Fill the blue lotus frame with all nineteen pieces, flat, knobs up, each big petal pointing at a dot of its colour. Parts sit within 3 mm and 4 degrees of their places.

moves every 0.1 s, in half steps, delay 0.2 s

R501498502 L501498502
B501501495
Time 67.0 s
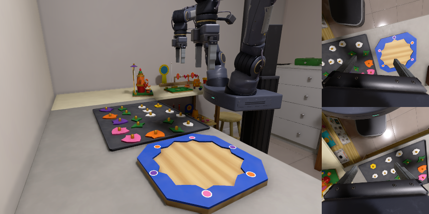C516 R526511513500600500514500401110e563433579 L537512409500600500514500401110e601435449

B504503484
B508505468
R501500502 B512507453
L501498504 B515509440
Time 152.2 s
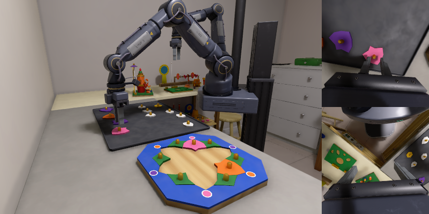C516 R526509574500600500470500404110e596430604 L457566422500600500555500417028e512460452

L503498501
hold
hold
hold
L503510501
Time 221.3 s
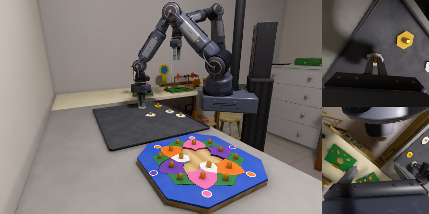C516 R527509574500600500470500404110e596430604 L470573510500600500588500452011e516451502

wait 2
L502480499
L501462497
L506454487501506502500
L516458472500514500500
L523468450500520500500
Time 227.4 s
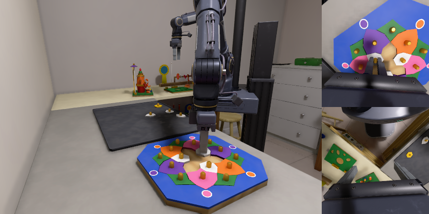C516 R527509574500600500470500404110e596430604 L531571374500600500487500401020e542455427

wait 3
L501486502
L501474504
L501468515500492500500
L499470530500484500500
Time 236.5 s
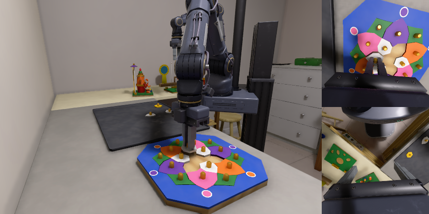C516 R527509574500600500470500404110e596430604 L520568374501600500556500417011e536456430

L503508501498502501500
L503506501
L501504502500500500500
hold
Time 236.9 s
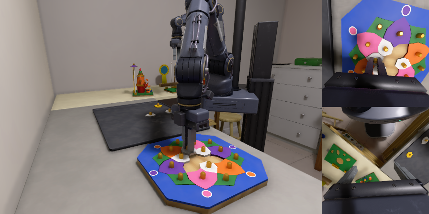C516 R527509574500600500470500404110e596430604 L520570374500600500555500417011e536457429

L501500502
hold
hold
hold
L503498501500500500517
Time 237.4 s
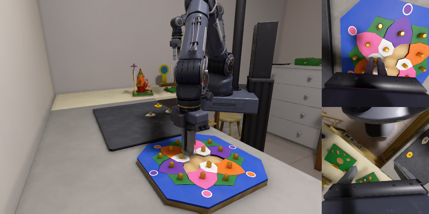C516 R527509574500600500470500404110e596430604 L520571375501600500555500417011e535458429

hold
hold
hold
hold
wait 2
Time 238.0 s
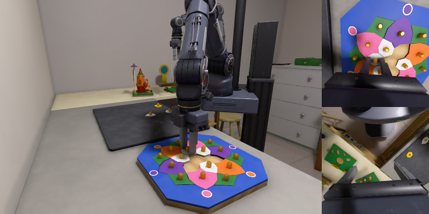C516 R527509574500600500470500404110e596430604 L520571375501600500555500417028e535458429

hold
L503484501
L501472504
L498468513500502500500
L492470528
L484476547501504502500
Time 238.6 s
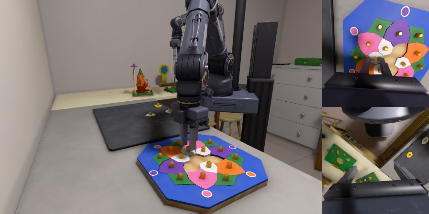C516 R527509574500600500470500404110e596430604 L520567376501600500555499416028e536455431

L479484564500506500500
L473490583500506500500
L469494595500504500500
L467496602500504500500
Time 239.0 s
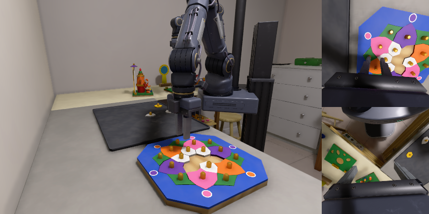C516 R527509574500600500470500404110e596430604 L515563388500600500552500415028e538448438

L465498603500506500500
L465498603
L468498599500504500500
L467498602501506502500
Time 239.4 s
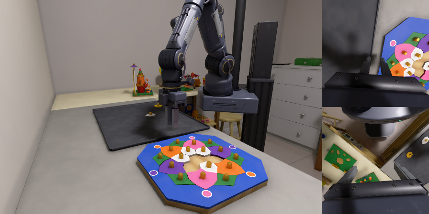C516 R526509574500600500470500404110e596430604 L508563407500600499549499413028e539444445

L466498600503506501500
L465498603502506499500
L467498602
L468498599500504500500
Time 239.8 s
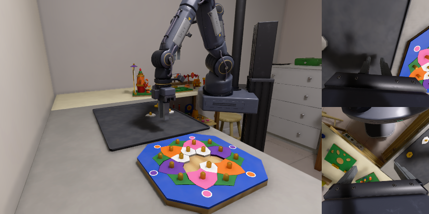C516 R527509574500600500470500404110e596430604 L500563431500600500545500411028e538440454

L468498599500506500500
L467500602501506502500
L466500600501504502500
L470500588502504499500
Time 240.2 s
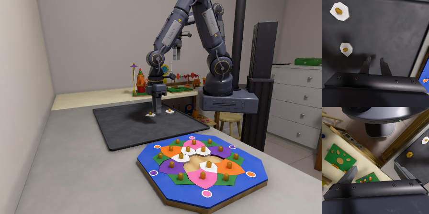C516 R526509574500600500470500404110e596430604 L492563453500600499542499409028e534439461

L475502576502506499500
L481510557
L489516542501504502500
L492518526
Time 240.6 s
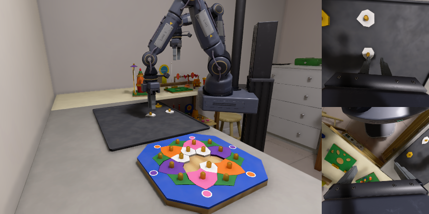C516 R527509574500600500470500404110e596430604 L487564468501600500539500408028e531439467

L496518514500502500500
L500512506
hold
hold
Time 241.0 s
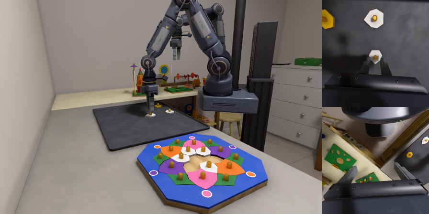C516 R527509574500600500470500404110e596430604 L485568473500600500538500407028e525442471

hold
hold
hold
L501498497
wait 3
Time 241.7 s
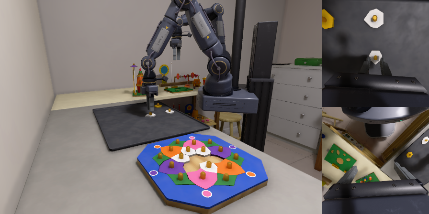C516 R527509574500600500470500404110e596430604 L485568472500600500538500407028e525442471

L502512499
L502524499
L502524499
L500516500
L502508499
